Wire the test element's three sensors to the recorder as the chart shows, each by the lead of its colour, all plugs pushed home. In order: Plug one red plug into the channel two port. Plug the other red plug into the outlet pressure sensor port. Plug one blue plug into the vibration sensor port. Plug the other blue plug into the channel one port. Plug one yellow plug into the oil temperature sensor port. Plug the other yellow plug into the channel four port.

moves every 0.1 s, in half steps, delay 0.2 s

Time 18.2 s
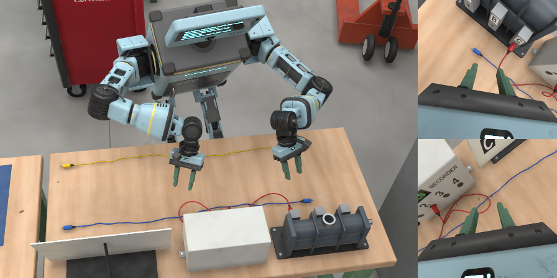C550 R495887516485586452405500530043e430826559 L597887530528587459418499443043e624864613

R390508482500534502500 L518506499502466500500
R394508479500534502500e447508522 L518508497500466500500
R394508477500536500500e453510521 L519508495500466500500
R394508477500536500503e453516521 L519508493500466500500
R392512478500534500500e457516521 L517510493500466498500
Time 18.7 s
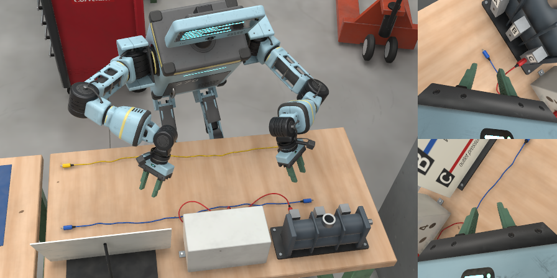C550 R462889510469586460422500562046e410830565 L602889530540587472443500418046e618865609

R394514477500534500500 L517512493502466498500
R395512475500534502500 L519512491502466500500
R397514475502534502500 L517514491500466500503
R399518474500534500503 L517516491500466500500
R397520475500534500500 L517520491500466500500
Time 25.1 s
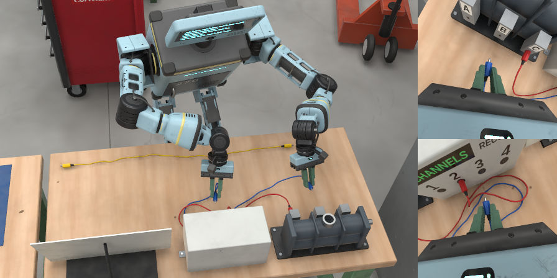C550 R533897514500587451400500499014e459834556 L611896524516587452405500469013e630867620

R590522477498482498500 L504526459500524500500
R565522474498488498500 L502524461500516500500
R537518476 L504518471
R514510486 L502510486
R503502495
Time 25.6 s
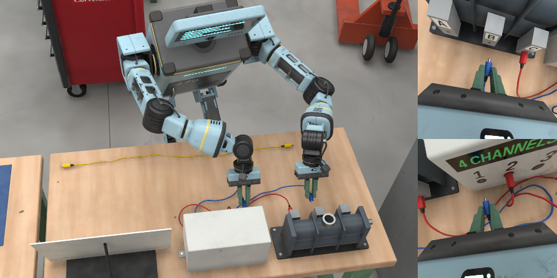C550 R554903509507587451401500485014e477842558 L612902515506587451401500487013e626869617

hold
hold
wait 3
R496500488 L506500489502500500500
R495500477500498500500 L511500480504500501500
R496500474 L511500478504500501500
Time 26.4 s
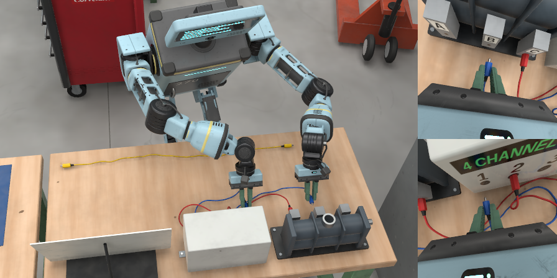C550 R555903508507587450401500485014e478843559 L612902515507587450401500486013e625869616

R497498476 L509502480504500499500
R499498480 L505500481
R502500484 L502500484
R502500486 L502500486
R502500484 L504500485
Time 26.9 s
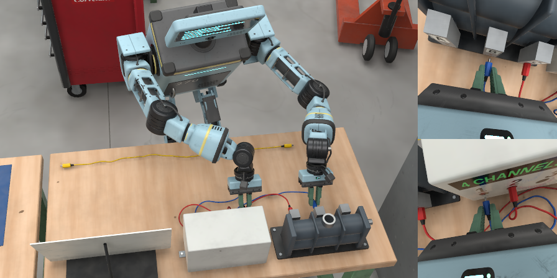C550 R554903501508587451401500484014e479844559 L614903509506588453401500486013e619867610

R502502484 L504500483
R501502482 L501498482
R501502480 L501498480
R501502478 L503498479
R501502478 L503498479
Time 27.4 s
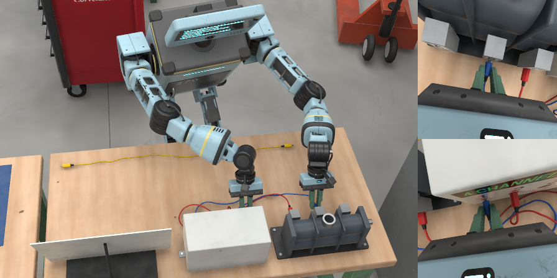C550 R554903499508587451401500485014e482846560 L615903507506589455401500486013e616866608

hold
hold
R501502490 L501498492
R499502496 L500498498
R498502500 L498498500
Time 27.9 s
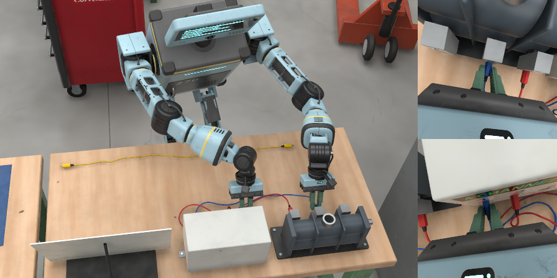C550 R555903498508587452401500484014e483846560 L615903506506589455401500486013e614865606

R498502502 L499498504
hold
hold
L500498500500500500500
hold
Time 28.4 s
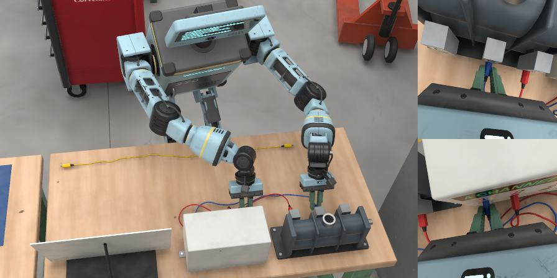C550 R555903498508586450401500484014e481845559 L615903506507588453401500486013e617866608

L500498502
hold
R498500502502500502526 L500498502500500500526
hold
hold
hold
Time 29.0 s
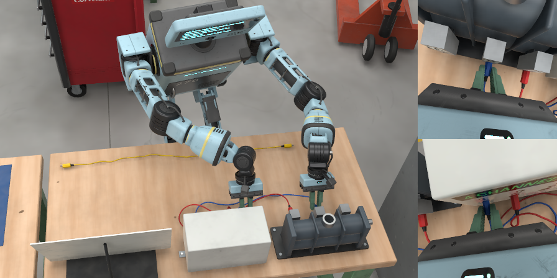C550 R554903498508587451401500484022e481846560 L615903506507588453401500486025e617866608

R500500502
R497490510 L499494508
R493476521 L497482519
R481460537500504498500 L494470531500498500500
R465448552500508498500 L494462541500496500500
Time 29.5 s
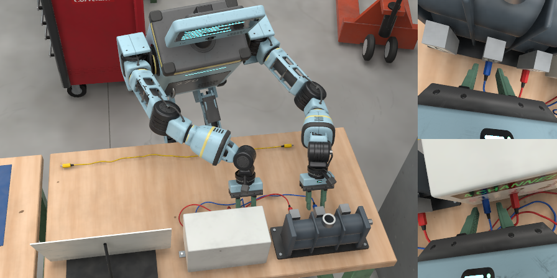C550 R554901500508587451401500484040e479843559 L615902507507588453401500486039e619866610

R444448559500514500500 L492456556500490500500
R424456560500520500503 L492452566502484502500
R409468556500524500500 L490460570502480502500
R402480549502528502500 L490470568500474500503
R397488541502530502500 L491484564500470500500e524496525
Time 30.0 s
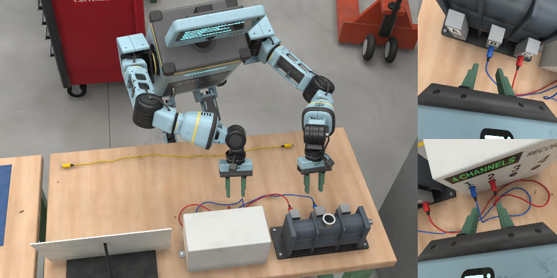C550 R542890513503586450400501494043e465833557 L613892519510588454402500479039e627865617

R394494538502530500500 L492492556502470500500e517496520
R390498534502530500500 L491496552502470500500e512500514
R390502534500530502500e421486512 L493500550502470500500e510502513
R392504532500530502500e425488515 L493504548502470500500
R392502532502530502500 L493504546500470502500
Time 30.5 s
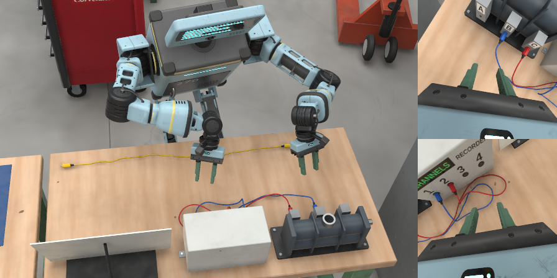C550 R511887525489587451403501523043e438826558 L611887537524587458413500451042e634865624

R390506532502530500500 L494504543500470500500
R389508530502532500503 L494504543502470500503e505496505
R391508528500532502500 L492506544502470500500e507484505
R391506530500530502500 L494506543500470500500e507480505
R391508530502530502500 L494506543502472500500e507480505
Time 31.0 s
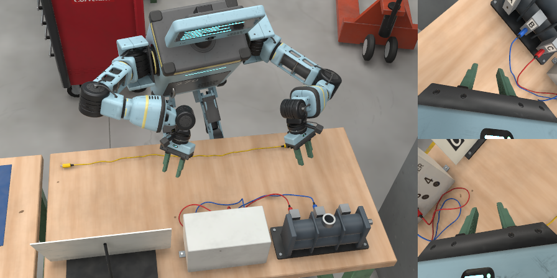C550 R481888533476587457413501549043e416827564 L609888550534587466430500428045e635864626

R389508528502532500504 L492506542502470500500e505480503
R391510530500530500500 L492508542500470500500e502480502
R391510530500530502500 L492508542500470500500e505480503
R393512530502530502500 L492510544502470500500e505480503
R393512530500530500500e427554565 L492510544502470500503e505480503
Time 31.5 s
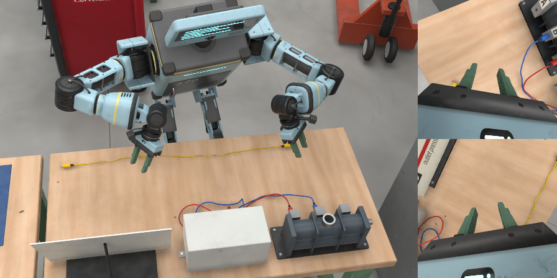C550 R451891541465587465430501571047e393834577 L607890561543587476453499412045e637859628

R392512532500530502500e430560571 L492512544502470500500e505476503
R393514532500530502503e438560576 L490514544502470500500e502472502
R395516532500530502500e447558581 L492514544500470500500e503474504
R393518532502530502500 L491518546500470500500e503478504
R396520534500530500500 L491520546502470500500e503484504
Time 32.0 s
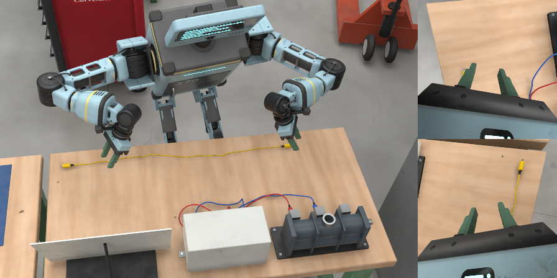C550 R422894549457587476453500588050e375849597 L605893573548587489480500402048e638852628

R398524533500530500500 L490524544502470500500e500490500
R402528533500528502500e478532582 L490528544502472500500e502490502
R412528531500524502500e484512573 L492528540500476500500e500490502
R431524526500520502500e490502556 L494522529500482500500e503490504
R454520517500514502500e493496537 L495522521502488500500e500496498
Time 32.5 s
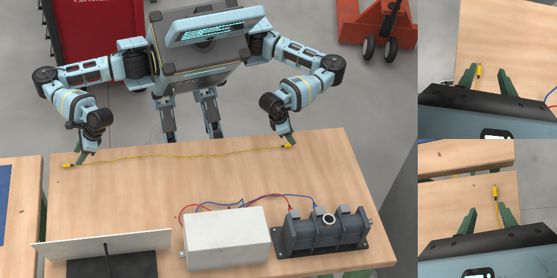C550 R394900557452587489478500598050e367859620 L602899586550587503507499400048e638849629

R477510507e497492519 L497512510500494500500e500496500
R492504503
L500500502
hold
hold
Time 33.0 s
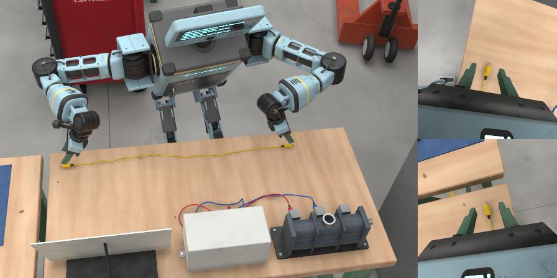C550 R386904560451587494486500599050e366859626 L601903589550587506514499401048e638848629

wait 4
L500500498
hold
hold
hold
R500506498 L500508498
R501516496500500500494 L499518494502502500495e495494493
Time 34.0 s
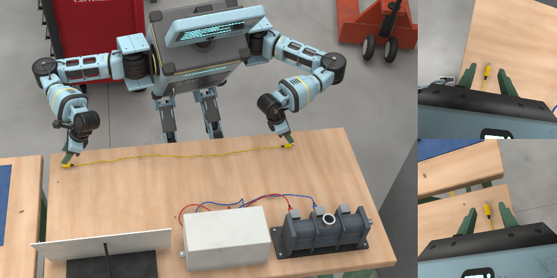C550 R386904560451587493486500599050e366859626 L601903589549587507514499401048e638848629

R503528493 L497530492e492490489
R503536493500498500487 L497536492500502500487e493488491
R501540496 L499540494
R502540498498500500496 L499542496500502500483
R502532500 L498536498
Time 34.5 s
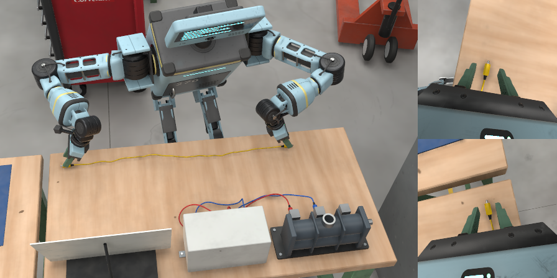C550 R386912559451587493486500599036e366857624 L601911588550587506513500401048e636847627

R500518500e500510502 L500520498
R500510500e500506500 L500510500
R500502500e500500500
hold
R500500500500500500468 L500500500500500500468
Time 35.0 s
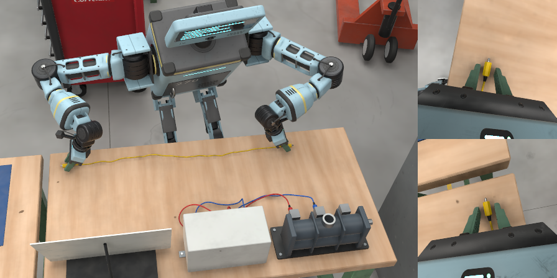C550 R386917559451587493486500599032e366858623 L601916587550586506512500401031e636851626

hold
hold
hold
hold
hold
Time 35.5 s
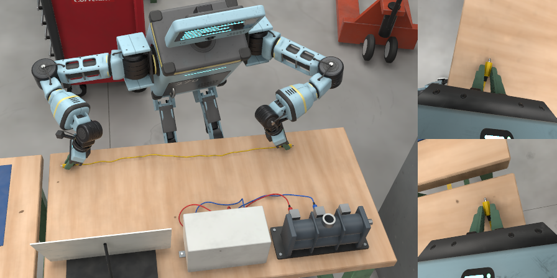C550 R386917559451587493486500599014e366858623 L601916587550586506512500401014e636851626

R504482497500498500500 L502486498
R513464494500494500500 L505468493500504500500
R538452486500484500500 L512452482500516500500e508468513
R561448477502474500500 L516448471500526500500e508462515
R578454468502468500500 L521454465498532500500
R588466465500466500500 L524466460498534500500
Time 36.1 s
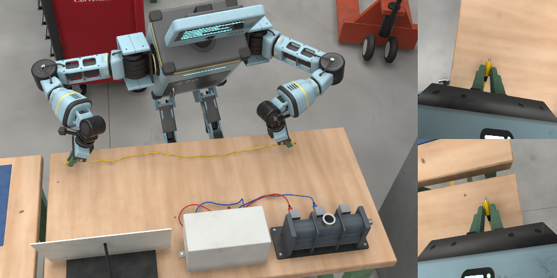C550 R394907556452587487474500597014e367857619 L603907584550587501501500400014e637845628

R592472464500462500500 L526472458500536500500
R592478464500462500500 L524478460500536500500
R594484464500462498500 L524482460498536500500
R592486464500462498500 L524484458498536500500
R592488464500462500500 L524486458498536500500e509494519
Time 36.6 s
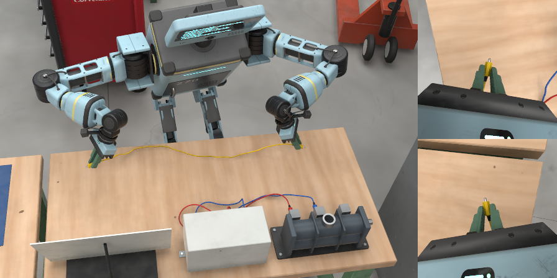C550 R419900547459587472443500582014e373852599 L610900573547587485468500405014e640842634

R594490464500462500500e542478431 L522488460498536500500e509492521
R594490466500462498500e546476439 L522492460498534500500
R594490466500462498500e548478442 L522492460498536500500
R592494466500464500500e548482444 L522494460500536500500
R594494464500462500500 L522492458500534500500
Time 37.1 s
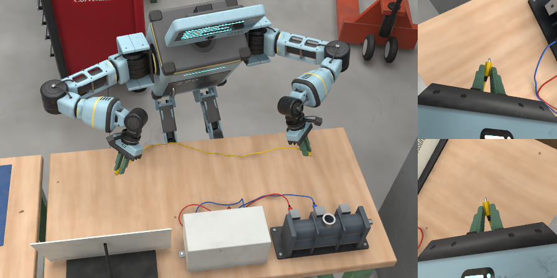C550 R445897538472587459417500556014e386847581 L616897562539587469438500421014e642841639

R597496461500462500500 L522494456498534500500
R597498459500462500500 L522496456498536500500
R599498457500462498500 L524496454498536500500e503502506
R601500455500464498500 L523498450498536500500e500500500
R600502451500464500500 L522500444498536500500e497506490
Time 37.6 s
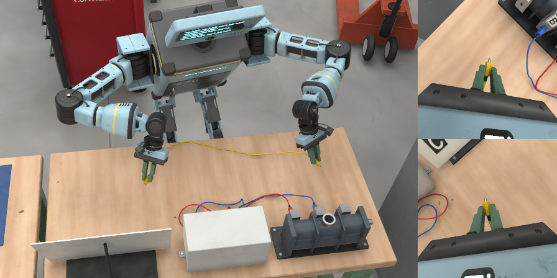C550 R469896528486587452404499527014e399844570 L622896551528587459418500443014e644842641

R601504447500464500500 L525504440500536500500e491506479
R597510443500468498500 L528508431500536500500
R590516440500472498500 L529514423498534500500
R581520435498478498500 L529520419498528498500
R567522436498484500500 L525524422498520498500
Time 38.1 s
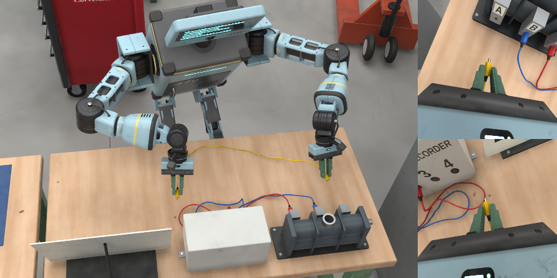C550 R496898515502587451400500496014e417844559 L629897534513587453404500474014e642844636

R547522447 L517522439
R527516464500496498500e531502493 L510518460498504500500
R510508482e512498498 L505508481
R501502494e502498500 L501502496
Re498502500
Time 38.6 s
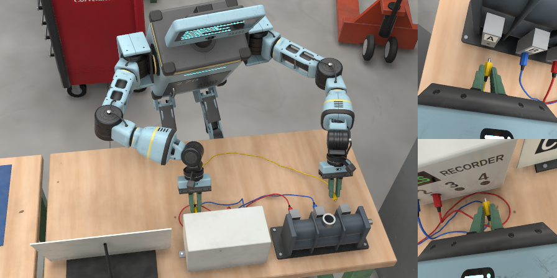C550 R511902501508587451401500485014e433847554 L634902518506587451401499487014e634850623

hold
hold
hold
hold
R496500488 L506500489502500500500
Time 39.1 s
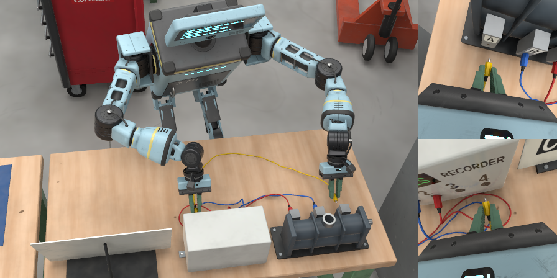C550 R510903501508587451401500485014e433847554 L634903518506587450401500487014e633850623

R493502479498502500500 L511500480504500499500
R494504475 L513502478
R497502476 L511502478502500500500
R499500482 L508502483
R502500484 L504502483
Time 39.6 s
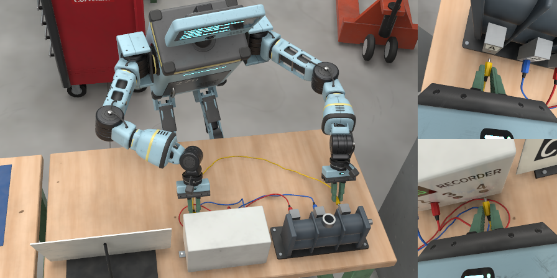C550 R509903497507586450401500486014e434847554 L636903514507588452401500487014e630851618

R502500486 L502500484
R502500486 L502500486
R502500486 L502502486
R501502482 L501502482
R501502478 L503502479
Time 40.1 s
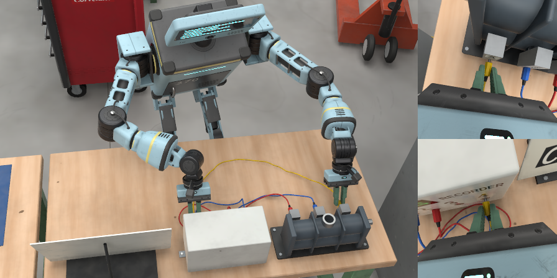C550 R510903493507587450401500485014e436848554 L637903511506588453401500487014e624852613

R501502478 L503502479
R501502478 L503502479
hold
hold
R499502490 L501502492
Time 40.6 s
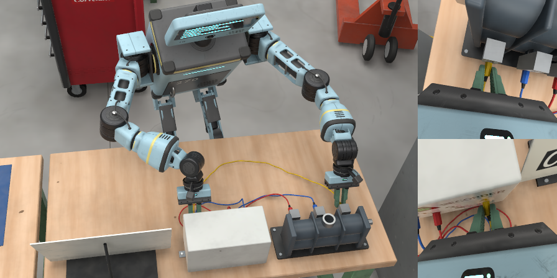C550 R510903491507587451401500485014e438848553 L637903509506589454401500487014e620853609

R497502496 L499502496
R498502500 L500502500
R498502502 L499502504
hold
R496502503
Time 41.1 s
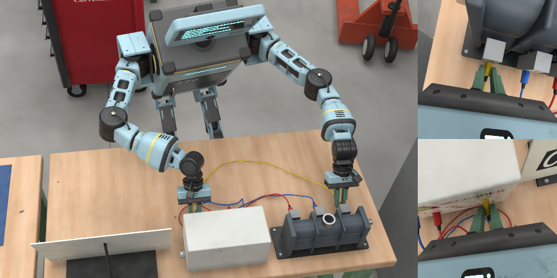C550 R510903491508586450401500485014e437848553 L637903509507588452401500487014e623852612

hold
hold
R500500500500500500500
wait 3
R498500502500500500526 L499502504502502502526
hold
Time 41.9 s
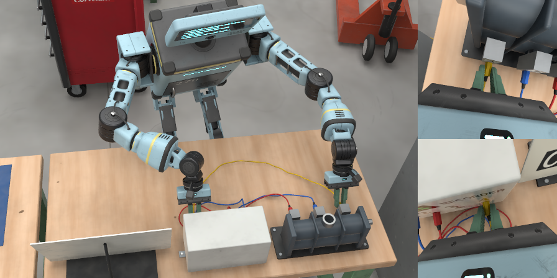C550 R510903491508586450401500485014e437848554 L637903509507587452401500486014e623852612

R500498500
hold
hold
hold
R499496504 L499494504
R496486513502500502500 L500484512
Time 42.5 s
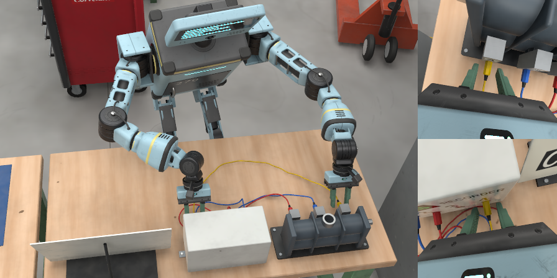C550 R510903492508586450401500485040e437848554 L637903509506588453401500487040e623853612

R492472525502500502509 L500470524500500498509
R489454538500500500500 L500452538
R485440549500500500516 L504438552500500500520
R478430556 L507428560
R472426559500500500521 L512428565500500502521
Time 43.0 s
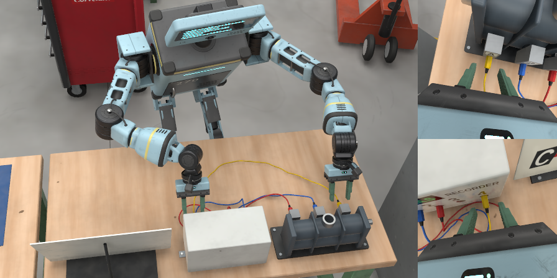C550 R508897497507586450401500485049e433845554 L637897514507588453401501487049e629849618

R468428559 L514428565
R468430557502502500524 L515430562502502500524e529464558
R469436553 L515434560
R472446545500500500512 L516446552502500500512
R479460533 L511460537500500502500
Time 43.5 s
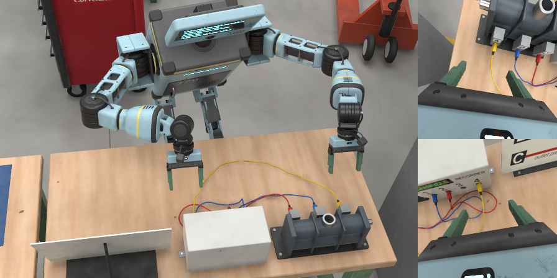C550 R501878512507586450401500486098e421836559 L640877531507588452401500487097e640840634

R487476520 L507476521
R495490507 L505490509
hold
hold
R500500500
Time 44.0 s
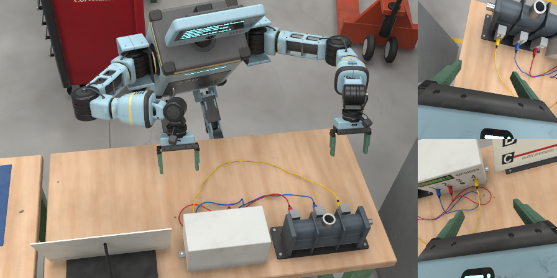C550 R496868520507586450401500486110e416832562 L643868541506588453401500487109e643837642

hold
hold
hold
hold
hold
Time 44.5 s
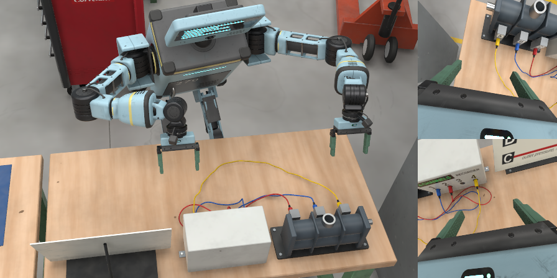C550 R496868520507586450401500486110e416832562 L643868540506588453401500487109e643837642

hold
hold
hold
hold
hold
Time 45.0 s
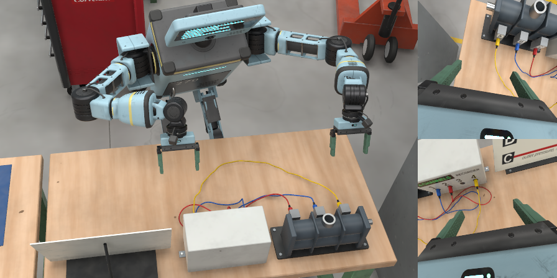C550 R496868520507586450401500486110e416832562 L643868540506588453401500487109e643837642

done
